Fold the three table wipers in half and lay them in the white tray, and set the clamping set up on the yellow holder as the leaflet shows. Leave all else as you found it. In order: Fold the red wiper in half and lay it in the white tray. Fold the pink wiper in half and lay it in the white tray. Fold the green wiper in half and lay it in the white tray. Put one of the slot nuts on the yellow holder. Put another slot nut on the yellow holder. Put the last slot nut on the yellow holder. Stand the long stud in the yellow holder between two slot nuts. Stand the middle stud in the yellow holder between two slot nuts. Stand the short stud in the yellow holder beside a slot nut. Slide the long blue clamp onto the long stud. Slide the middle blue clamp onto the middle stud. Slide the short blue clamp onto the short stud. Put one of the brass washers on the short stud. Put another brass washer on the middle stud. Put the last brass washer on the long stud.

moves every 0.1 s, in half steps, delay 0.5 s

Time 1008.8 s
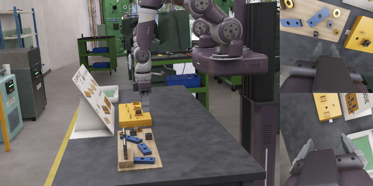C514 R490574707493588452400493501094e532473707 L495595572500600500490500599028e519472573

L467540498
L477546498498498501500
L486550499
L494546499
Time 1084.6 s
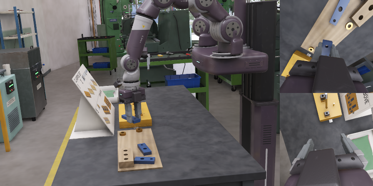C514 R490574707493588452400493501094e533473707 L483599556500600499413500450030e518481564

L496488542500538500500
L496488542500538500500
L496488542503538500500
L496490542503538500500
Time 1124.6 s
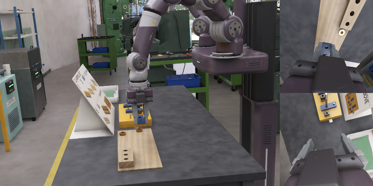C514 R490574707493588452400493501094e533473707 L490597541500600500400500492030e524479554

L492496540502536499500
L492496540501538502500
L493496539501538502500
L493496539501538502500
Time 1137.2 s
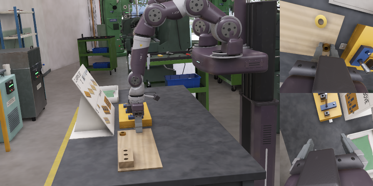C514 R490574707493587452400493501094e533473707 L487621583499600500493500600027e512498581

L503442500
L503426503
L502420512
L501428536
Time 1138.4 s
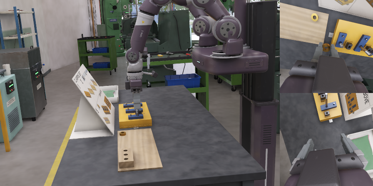C514 R490574707493588452400493501094e533473707 L487596594499600500493500600027e521478589

hold
hold
hold
hold
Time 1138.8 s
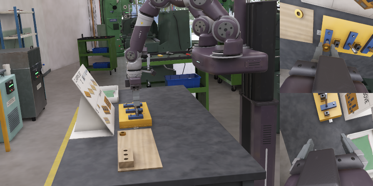C514 R490575707493587452400493501094e533473707 L486598607500600500494500600027e520481597

hold
L499498498500498500500
hold
L499498498
L500500497
L503506497
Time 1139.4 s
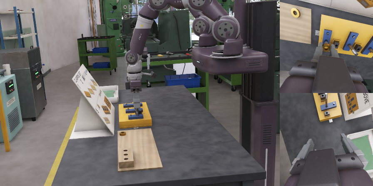C514 R490574707493587452400493501094e533473707 L486600608500600500494499600027e520483597

L503510497
L502510499
L502508499
L502508499
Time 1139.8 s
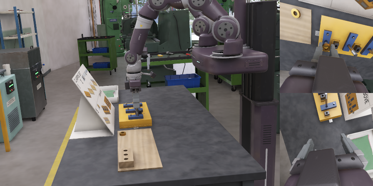C514 R490574707493587452400493501094e533473707 L485600608500600500493500600027e520483597

L502510499
L502510499
L503508497
L503508497
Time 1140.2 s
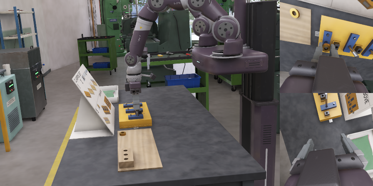C514 R490574707493587452400493501094e533473707 L486603608500600500493500600027e519485597

L502510499
L502510499
L502508499
L502508499
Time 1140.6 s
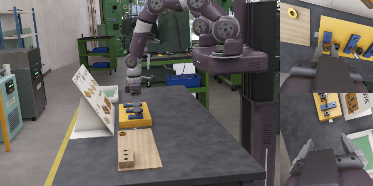C514 R490574707493587452400493501094e533473707 L485605608500600500493500600027e518486598

L502510499
L502510499
L503508497
L503508497
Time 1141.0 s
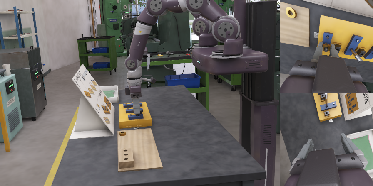C514 R490574707493587452400493501094e533473707 L486607608500600500493500600027e517488598

L503506497
hold
L502498499
hold
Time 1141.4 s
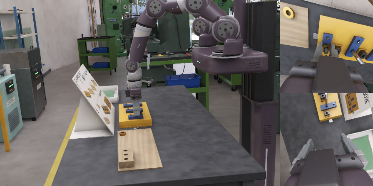C514 R490574707493587452400493501094e533473707 L485610608500600500493500600027e517490598

hold
hold
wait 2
L503498497500500500511
hold
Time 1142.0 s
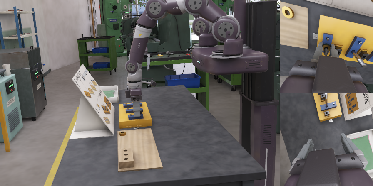C514 R490575707493587452400493501094e533473707 L486611608500600500493500600027e516491598

hold
hold
hold
hold
L502488499
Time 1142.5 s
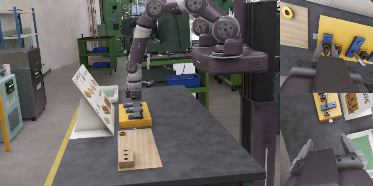C514 R490574707493587452400493501094e533473707 L486611608500600500493500600038e516491598

L502474499
L502458499
L499446496
L494438484
L487438469
L478458448
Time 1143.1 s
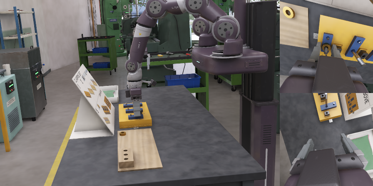C514 R490574707493587452400493501094e533473707 L486609608500600500493500600038e517491598

L470484432
L464504426
L463514424
L466520424
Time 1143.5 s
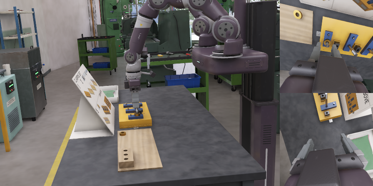C514 R490574707493587452400493501094e533473707 L485598606499600500493499600038e520482596

L466526427
L468538433
L474550444
L486554465
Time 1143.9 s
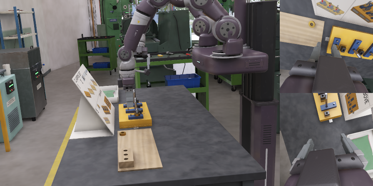C514 R490574707493587452400493501094e533473707 L478595592500600501493499600038e518480588

L496554485
L500544497
L503532500
L503516500
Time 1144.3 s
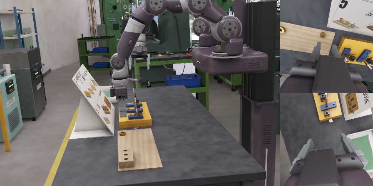C514 R490574707493588452400493501094e533473707 L471602578500600501493499600038e513487578

hold
hold
hold
hold
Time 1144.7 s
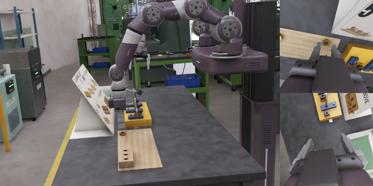C514 R490574707493588452400493501094e533473707 L469612575500600500493500600038e510497576

L502502499500502500500
L502508499
L499516498
L502520499
L502520499
L502520499
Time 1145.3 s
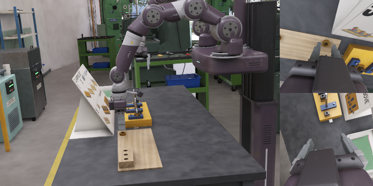C514 R490574707493588452400493501094e533473707 L470614575500600500493500600038e510499576

L502516499
L503512500
hold
L502500499
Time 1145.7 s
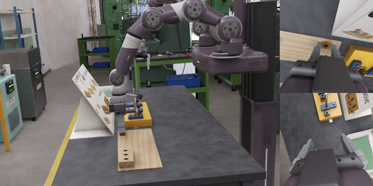C514 R490574707493588452400493501094e533473707 L469617575500600500494500600038e509502576

hold
L502498499500500500492
hold
hold
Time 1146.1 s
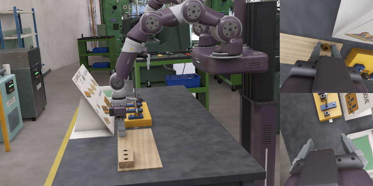C514 R490574707493588452400493501094e533473707 L469621575500600500494500600038e508506576

L503498497501500502492
hold
L502498499500500500500
hold
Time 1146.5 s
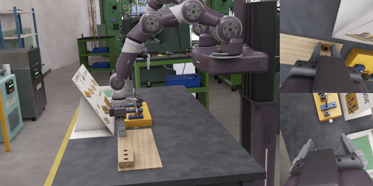C514 R490574707493588452400493501094e533473707 L469621575500600500494500600030e508506576

L502498499500500500492
hold
hold
L502486499
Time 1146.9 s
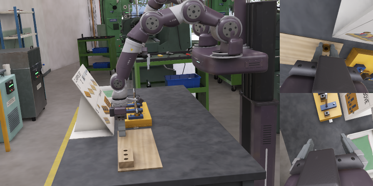C514 R490574707493588452400493501094e533473707 L469621575500600501494499600027e508505575

L502472499
L503456500
L503442500
L501426502
L504418507
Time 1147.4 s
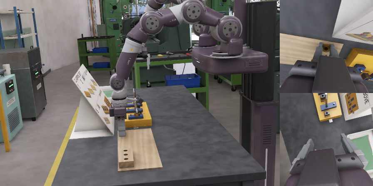C514 R490574707493588452400493501094e533473707 L469621575500600500494500600027e508506576

L508418525
L513428544
L518448563
L521468576
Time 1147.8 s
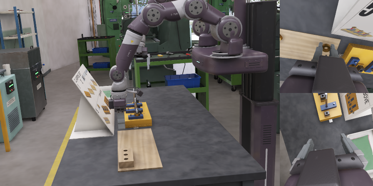C514 R490574707493587452400493501094e533473707 L469611575499600500494500600027e510498576

L524482582
L525490583
L526494585
L525492586
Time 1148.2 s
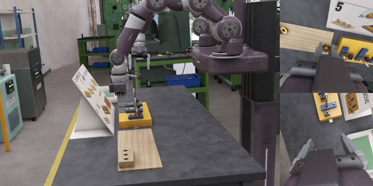C514 R490574707493588452400493501094e533473707 L471595582499600500494500600027e515485579

L525492586
L525492586
L526494585
L525496583
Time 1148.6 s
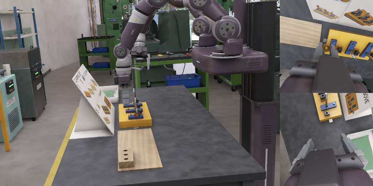C514 R490574707493588452400493501094e533473707 L475592599500600500494500600027e518480589

L522500573
L517506558
L512516534
L506522513
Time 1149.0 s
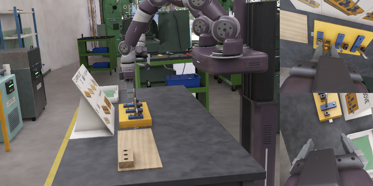C514 R490574707493588452400493501094e533473707 L480590618500600500494500600027e521479600

L501516502
hold
hold
hold
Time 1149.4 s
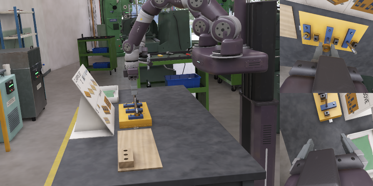C514 R490574707493587452400493501094e533473707 L484591632500600500494500600027e524481609

hold
L502498499498498501500
hold
hold
L500498497
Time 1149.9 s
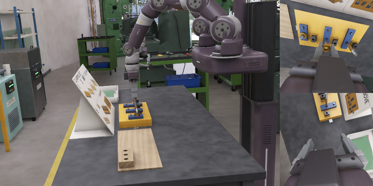C514 R490574707493588452400493501094e533473707 L484594633500600501494499600027e523483611

L500500497
L502504499
L502508499
L503510497
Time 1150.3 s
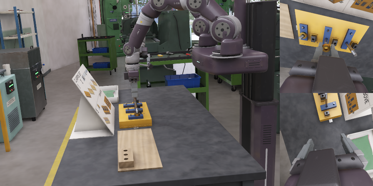C514 R490574707493587452400493501094e533473707 L484594633500600500493500600027e523483611

L503510497
L503510497
L502510499
L502508499
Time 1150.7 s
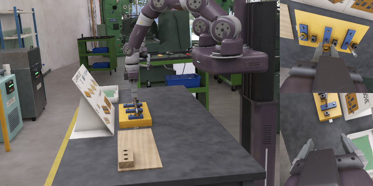C514 R490574707493587452400493501094e533473707 L484595633500600500493500600027e523484611

L502508499
L503510497
L503510497
L502508499
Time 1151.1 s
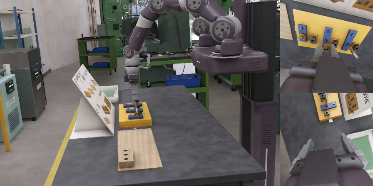C514 R490574707493587452400493501094e533473707 L484597633500600500493500600027e523486612

L502508499
L502508499
L502510499
L502510499
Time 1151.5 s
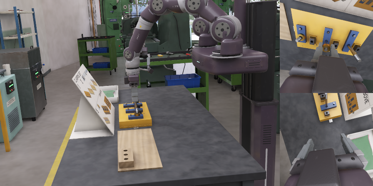C514 R490574707493587452400493501094e533473707 L484600633500600500493500600027e522488612

L503508497
L502508496
L500510497
L502510499
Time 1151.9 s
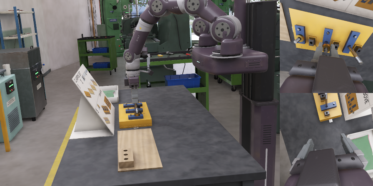C514 R490574707493587452400493501094e533473707 L484602633500600500493500600027e521489612

L502508499
L502508499
L502510499
L503510497
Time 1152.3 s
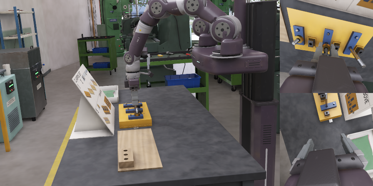C514 R490574707493587452400493501094e533473707 L484604633500600500493500600027e521491613

L503510497
L503508497
L502508499
L502508499
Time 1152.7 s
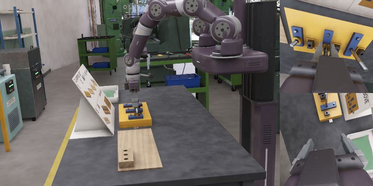C514 R490574707493587452400493501094e533473707 L484607633500600500493500600027e520493613

L502506499
hold
L502500499
hold
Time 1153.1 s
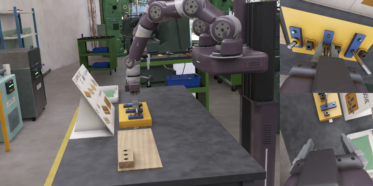C514 R490574707493587452400493501094e533473707 L484609633500600500493500600027e520495613

hold
L503500497500500500511
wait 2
L502498499
hold
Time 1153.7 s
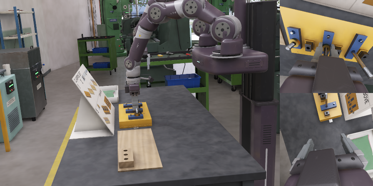C514 R490574707493587452400493501094e533473707 L484611633500600500493500600027e519496613

hold
L502488499
L502478499
L502464499
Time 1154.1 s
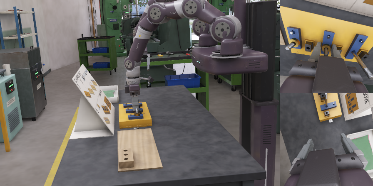C514 R490574707493587452400493501094e533473707 L484611633500600500493500600038e519497613

L502454499
L503442497
L500434497
L501430494
L501432489
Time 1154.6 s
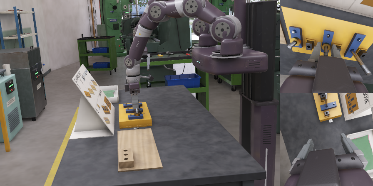C514 R490574707493587452400493501094e533473707 L484608633500600500493500600038e520495613

L501436476
L499446462500498500500
L497462446500486500500
L495480434499474498500
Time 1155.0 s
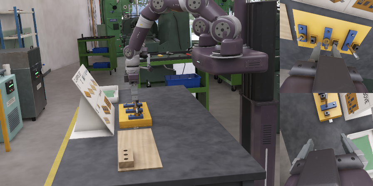C514 R490574707493587452400493501094e533473707 L484595633499600500493500600038e523486612

L494494430499466498500
L495504429500464500504
L495508429500462500500
L497508430500462500500
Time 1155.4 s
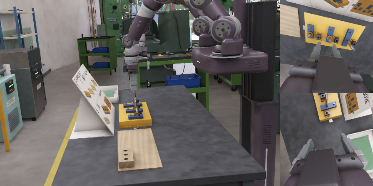C514 R490574707493587452400493501094e533473707 L483583627499600500491500600038e526476607

L494508430500460500500
L495508429500460500500
L495508429500462500500
L495508431498462501500
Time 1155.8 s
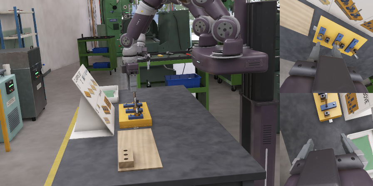C514 R490574707493587452400493501094e533473707 L482583613500600500468499595042e525472599

L497508430497462500500
L497508430499462498500
L494508430500462500500
L494510430498462501500
